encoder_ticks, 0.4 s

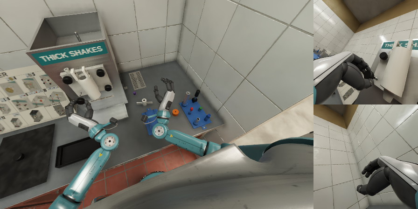R joints 13 15 -45 93 -101 -77 156, 510 -180 934, 100 0 0, 0 -77 64, 35, tips 15 22 125, 24 72 126, 7 72 125. L joints 16 14 -46 91 -92 -78 161, 532 184 933, 100 -1 -1, -1 -86 -50, 22, tips 15 -26 124, 24 -64 125, 6 -63 125. Torso joints 300. Base. Camera 139 -25 1344, 53 -20 -82, -35 -94 0
2191,2215,1534,3102,905,1169,3826,35,15,22,125,24,72,126,7,72,125,2234,2204,1528,3087,997,1159,3880,22,15,-26,124,24,-64,125,6,-63,125,300,0,0,2048

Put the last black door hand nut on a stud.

2191,2215,1534,3102,904,1169,3826,35,14,22,125,24,72,126,7,72,125,2248,2198,1531,3069,1001,1164,3885,7,16,-43,120,23,-55,123,6,-56,122,300,0,0,2048
